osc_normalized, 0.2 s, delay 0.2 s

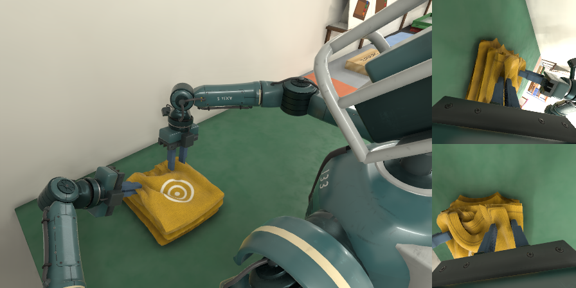R 547 90 65, -3 22 -97, 13 -97 -22, 31. L 526 233 76, 16 -80 -57, 12 -56 82, 5. Base. Camera -24 410 638, 61 -50 -62, -65 -76 -1

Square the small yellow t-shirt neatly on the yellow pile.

[-0.001, -0.018, -0.002, 0.000, 0.000, 0.000, 0.62, 0.000, 0.000, 0.000, 0.000, 0.000, 0.000, 0.92, 0.000, 0.000, 0.000]
